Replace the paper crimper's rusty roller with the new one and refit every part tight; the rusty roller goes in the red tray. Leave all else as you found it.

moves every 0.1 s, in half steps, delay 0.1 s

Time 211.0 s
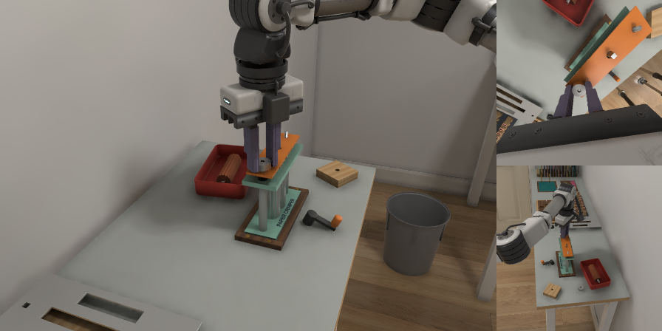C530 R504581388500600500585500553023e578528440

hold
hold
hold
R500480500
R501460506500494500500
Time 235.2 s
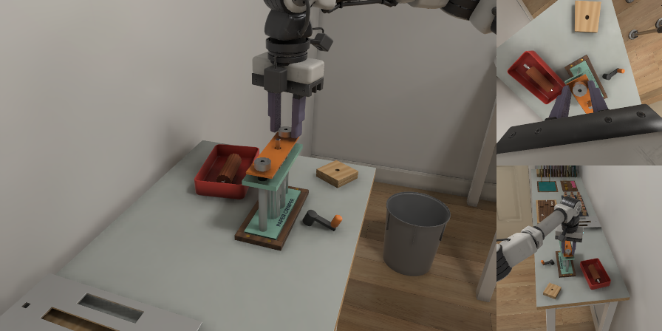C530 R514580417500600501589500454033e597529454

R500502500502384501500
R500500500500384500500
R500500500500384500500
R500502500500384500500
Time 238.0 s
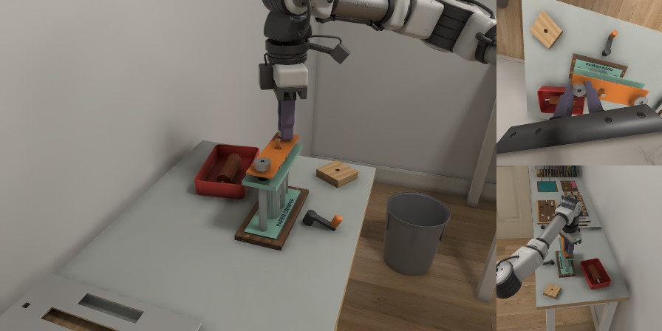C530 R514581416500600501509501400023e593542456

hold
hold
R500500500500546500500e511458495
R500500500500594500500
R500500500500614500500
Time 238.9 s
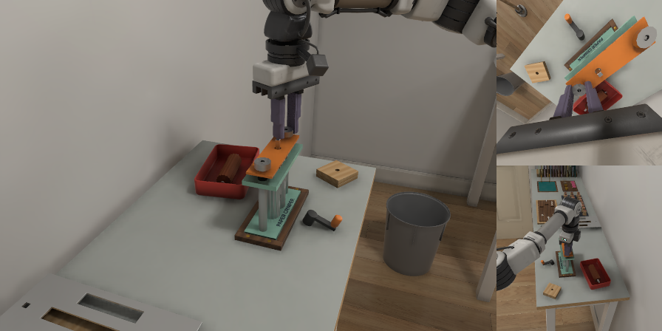C530 R514581416500600501417501444023e596533455

R498500499500616500500
R498500499500616500500
R498500499500616500500e505484496
R500500500500616500500e499510504
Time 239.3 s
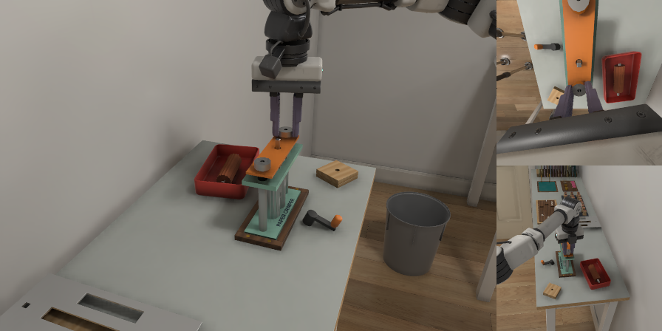C530 R514581417500600500403500525023e597528453

R500500500500616500500
R498500499500616500500e500500500
R498500499500616500500e499506502
R497498500500616500500
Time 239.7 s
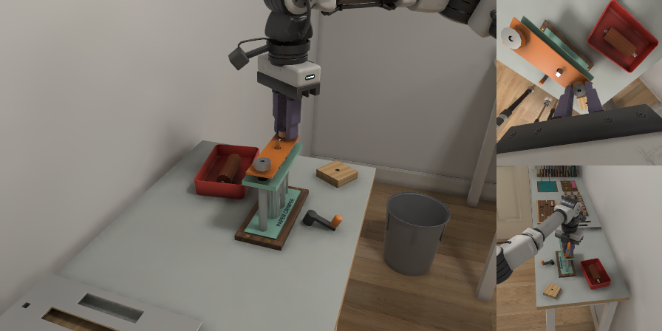C530 R514581417500600501455500589023e597528454

R499498502502616501500e500500500
R499500502502616501500e500506503
R499498502502616501500
R499498502502616501500e500500500
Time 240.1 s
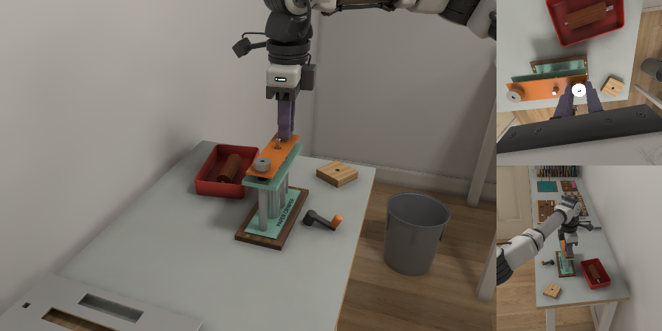C530 R514581416500600501536499593023e597529454

R499498502502616501500
R499498502502616501500e500502500
R500498503502616501500e499506502
R500498503500616500500
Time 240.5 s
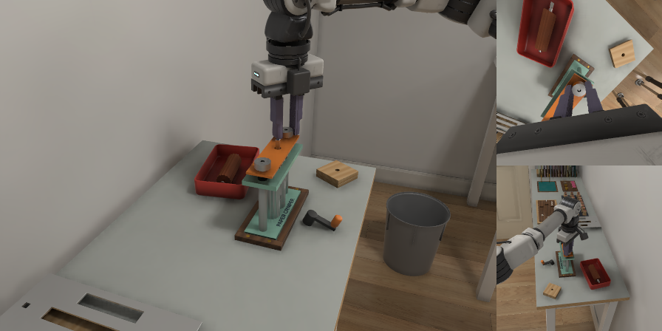C530 R514581416500600501597500525023e597529454

R500498503500616500500e499502502
R500498503502616501500e499504502
R500498503500608500510
R500498503500570500500
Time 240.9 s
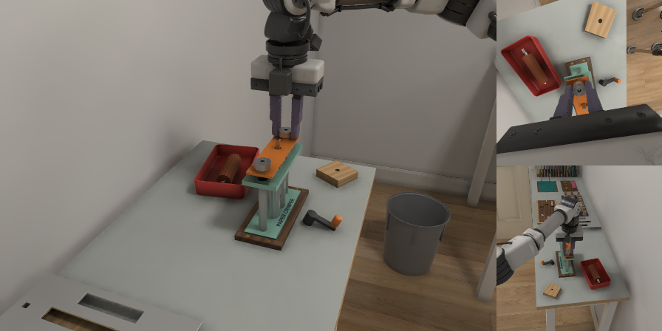C530 R514581416500600501589500454023e597529454

R500498503502528501500
hold
hold
hold
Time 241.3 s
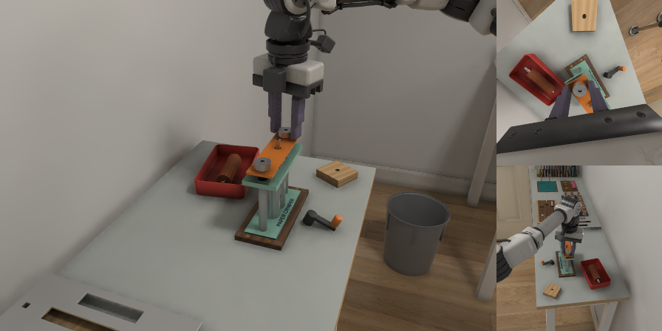C530 R514581417500600501576501436033e597527453

R500500500500492500500
R500500500500452500500
R500500500500408500500
R500502500501386498500
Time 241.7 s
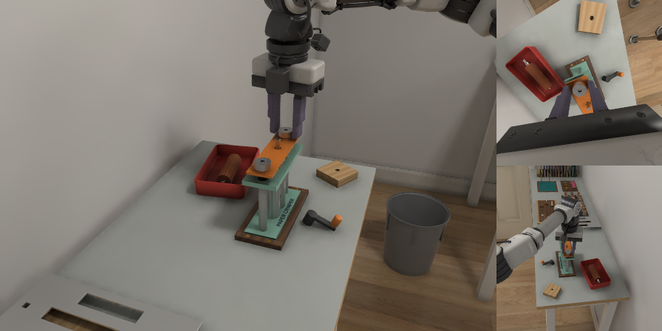C530 R514581417500600501589501455033e597528453

R500502500501384498500
R500500500500384500500
R500500500500382500500
R500500500500382500500e493532507
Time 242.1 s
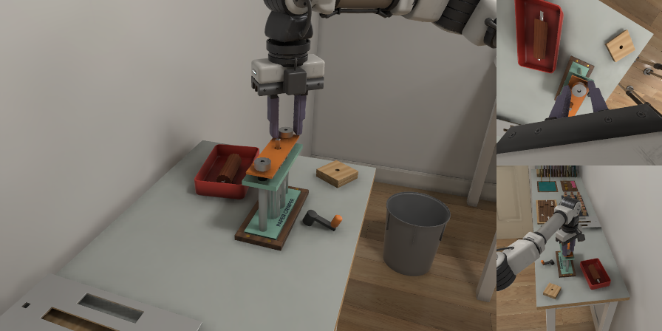C530 R514581417500600501588500547033e596534455

R498500499500382500500
R500500500500382500500
R500500500500382500500e500502500
R498500499500382500500e501492498
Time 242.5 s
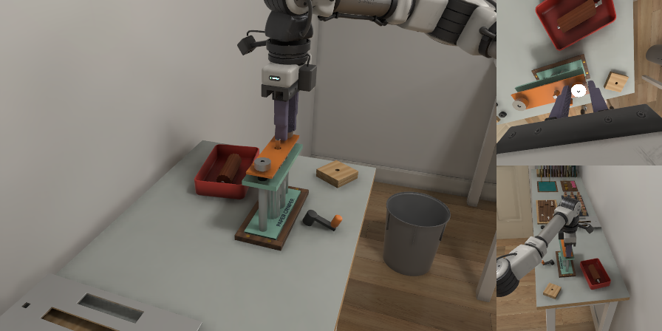C530 R514581417500600501521499598033e595539456

R500500500500384500500
R500500500500384500500
R500502500500382500500e501494498
R498500499500382500500
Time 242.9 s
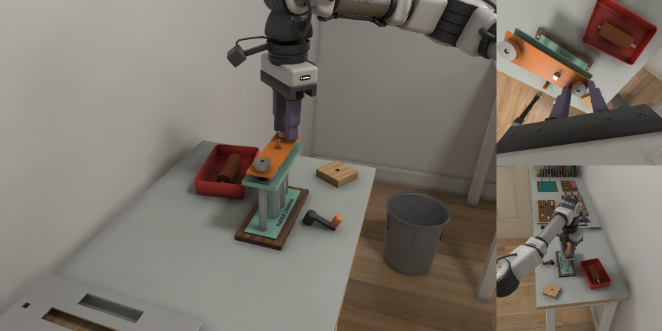C530 R514581416500600500450500586033e594540456

R500498500500382500500
R500500500500382500500e500500500
R500502500500384500500e506486499
R501500498500384500500
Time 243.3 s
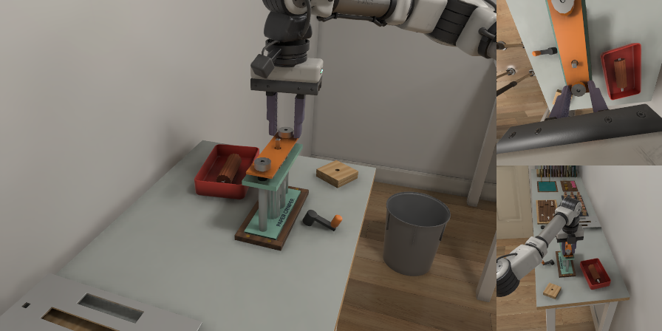C530 R514581417500600501402500518033e594539456

R500500500500382500500
R500500500500382500500e501492498
R500500500500390500467
R500498500500430500500
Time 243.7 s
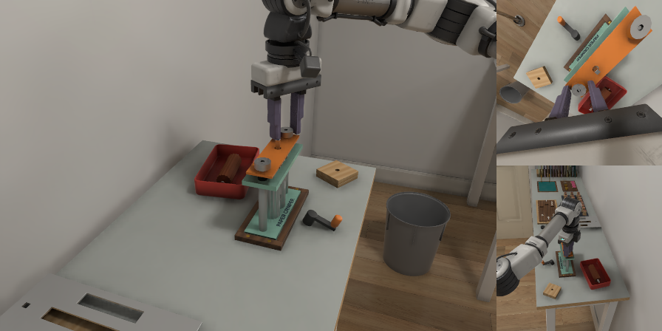C530 R514581416500600501422501438033e594539456

hold
R500500500500496500500
hold
hold
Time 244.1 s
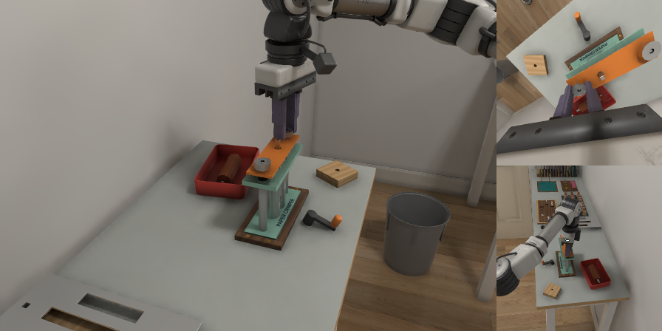C530 R514581416500600500436501423023e594539456

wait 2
R501500498500546500500
R501500498500592500500
R501500498500614500500
R501500498500616500500
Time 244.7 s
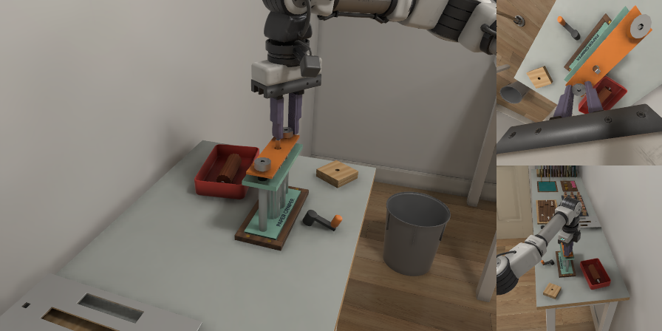C530 R514581417500600500406500465023e595536455

R500500497500616500500
R498500499500614500500
R498500499500614500500
R498500499500616500500
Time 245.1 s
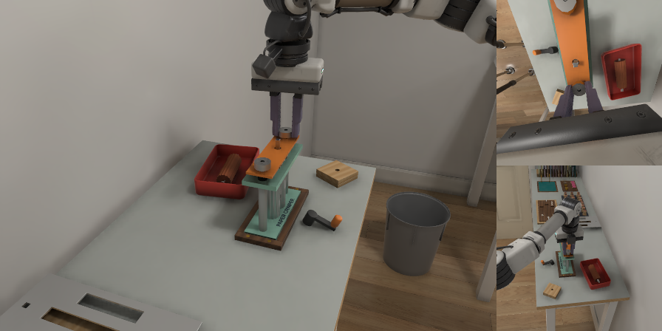C530 R514581417500600500407500537023e596532455

R498500499500616500500e504490498
R498500499502616501500
R498500499502614501500e498500499
R498500499500616500500e499506502
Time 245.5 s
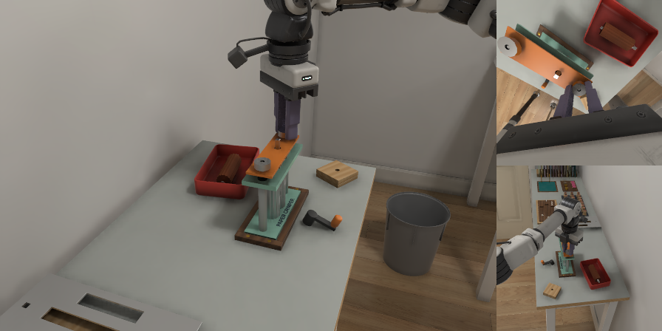C530 R515581417500600501465499594023e597528454

R497500500500616500500
R499500502502612501500e497504500
R499500502502590501500
R499500502500566500500
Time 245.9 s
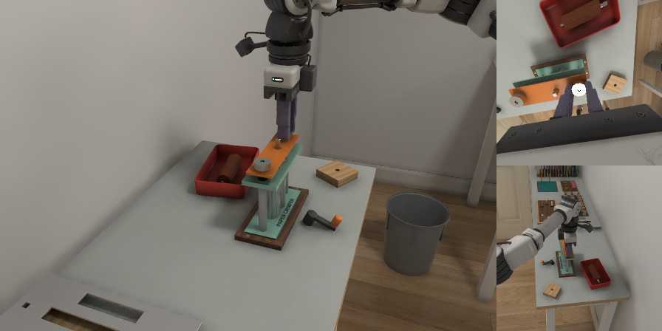C530 R515581416500600501543499590023e597529454

R499500502500554500500e501494498
R499500502502552501500
R499500502500552500500e500500500
R498500503500552500500e495516504
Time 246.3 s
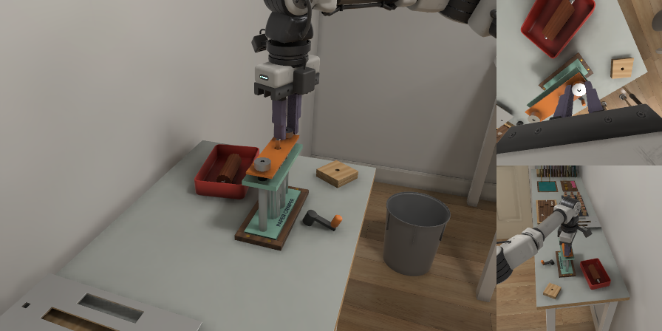C530 R515581416500600501574499567023e597528453

R499500504500544500500
R499500504502534501500
R500500503502522501500
R500500503500516500500
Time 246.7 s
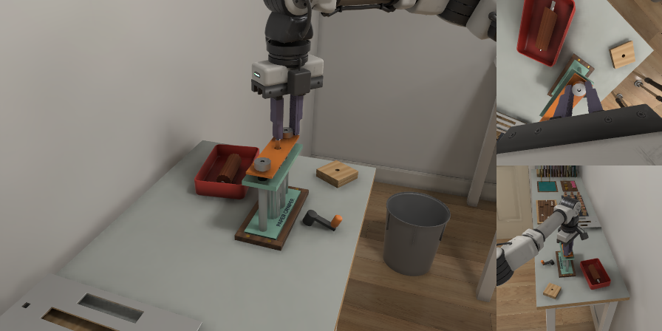C530 R514581416500600501590500544023e597529454

R500500503500512500500
R500500500500500500500
hold
hold
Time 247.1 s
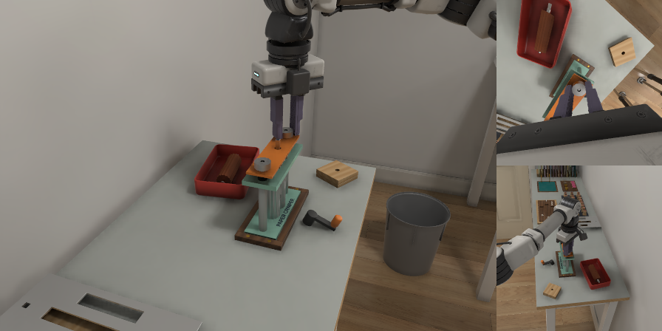C530 R514581416500600501591500542023e597529454

hold
hold
R500500500500498500512
hold
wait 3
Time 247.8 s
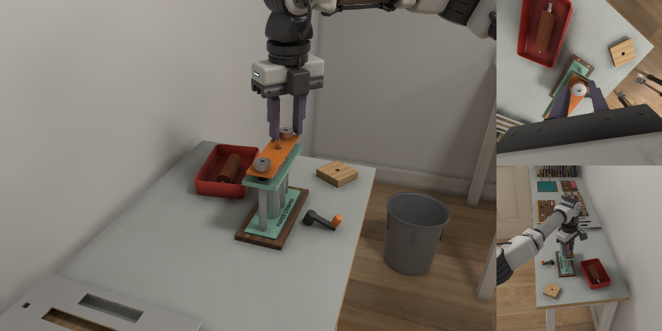C530 R514581416500600501591500542035e597529454

hold
R500482500
R502464497502496501497
R511462481511480505500
R520478460519460511500e504496501
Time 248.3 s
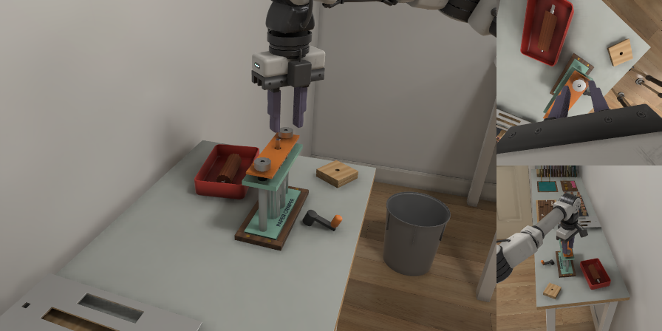C530 R515576416499600502589500545035e597527453

R527508441525438520500e508520513
R530538429528426527500e515522518
R530566433523430526500e518526520
R523584446516444523500e512536521
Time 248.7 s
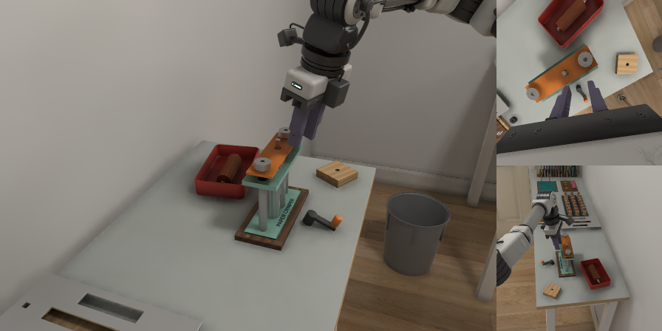C530 R521582401476596516555500583032e600530456

R517596465509464516500e506544519
R510596478505478511500
R505578489
R501554496
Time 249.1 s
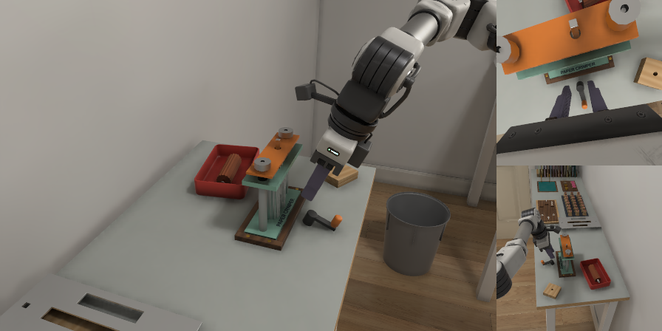C530 R524600396465593515539499592032e600537458

R500528500
hold
hold
R500500500500498500500
